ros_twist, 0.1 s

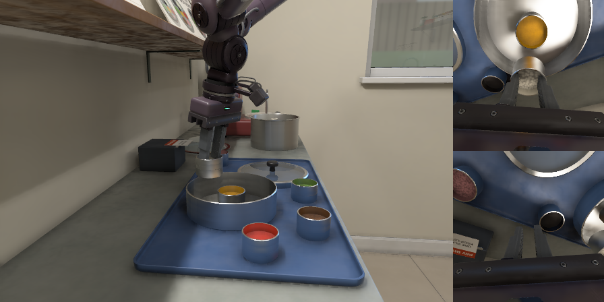R 565 -193 118, 18 11 -98, -51 86 0, 17. L 543 -21 114, 18 -10 -98, 49 87 0, 29. Base. Camera 423 607 280, 13 -96 -24, -99 -13 -1

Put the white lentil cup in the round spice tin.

right_twist: {linear: {x: 0.000, y: 0.000, z: 0.000}, angular: {x: 0.00, y: 0.00, z: 0.00}}
right_gripper: {position: 0.017}
left_twist: {linear: {x: 0.015, y: -0.009, z: -0.052}, angular: {x: 0.00, y: 0.00, z: 0.00}}
left_gripper: {position: 0.032}
cmd_vel: {linear: {x: 0.000, y: 0.000}, angular: {z: 0.00}}
